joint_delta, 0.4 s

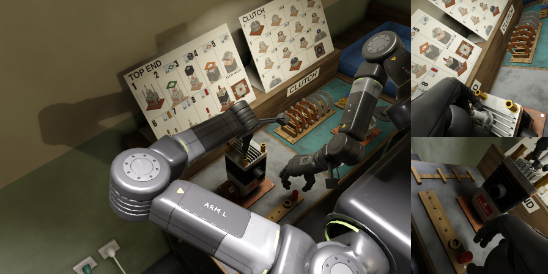R joints 90 36 -130 141 17 -67 99, 280 -80 933, 0 0 -100, 86 50 0, 35, tips 15 22 124, 23 71 125, 6 71 125, -10 40 66, -22 39 60. L joints 109 29 -110 116 68 -50 59, 425 3 1085, 0 0 -100, -78 63 0, 15, tips 14 -26 124, 15 -68 125, 6 -44 75, -10 -40 66, -22 -39 59. Torso joints 392. Base. Camera -42 435 1787, 58 -37 -72, -62 -78 -10

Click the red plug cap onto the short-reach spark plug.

R500500500500500500500499t500500500l500500499 L500500500502498500502492t501495500i500506500m501500500r500500500l500500499 B500500500
